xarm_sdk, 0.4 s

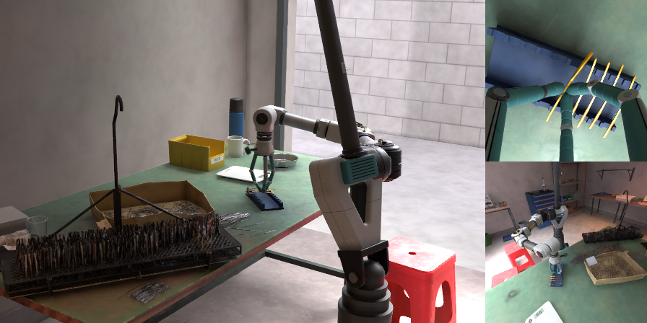R 705 -242 50, 0 0 -100, 82 -57 0, 3, tips 0 -9 200, 6 4 200, -6 4 200. Base. Camera -1056 1460 843, 71 -65 -27, -67 -74 1
arm.set_servo_cartesian([705.2, -242.4, 50.2, -179.8, 0.0, 55.4])
arm.set_gripper_position(13)
arm.move_thumb(0.0, -8.9, 200.1)
arm.move_index(5.9, 4.2, 199.6)
arm.move_middle(-5.9, 4.2, 199.8)
base.move(0.0, 0.0, 0.0)

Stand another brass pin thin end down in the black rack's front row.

arm.set_servo_cartesian([692.2, -240.9, 50.5, -179.8, 0.0, 3.9])
arm.set_gripper_position(0)
arm.move_thumb(0.0, -5.7, 199.2)
arm.move_index(3.9, 2.7, 199.4)
arm.move_middle(-3.7, 1.8, 199.5)
